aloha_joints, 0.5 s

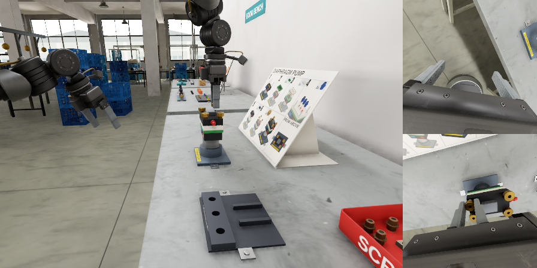R joints 91 -3 -138 52 -49 28 -157, 646 -120 165, 1 0 -100, -75 -66 0, 20. L joints -6 2 -16 121 -1 -90 17, 426 158 111, 40 -12 -91, -3 -99 11, 110. Torso joints 912. Base. Camera -7 -512 298, 79 54 -29, 56 -83 -2
[-0.105, 0.030, -0.275, 2.115, -0.018, -1.573, 0.293, 1.00, 1.585, -0.045, -2.403, 0.903, -0.862, 0.484, -2.738, 0.19, 0.912, 0.000, 0.000, 0.000]

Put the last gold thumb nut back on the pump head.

[-0.105, 0.028, -0.273, 2.115, -0.018, -1.573, 0.290, 1.00, 1.563, -0.060, -2.419, 0.868, -0.858, 0.498, -2.745, 0.00, 0.912, 0.000, 0.000, 0.000]
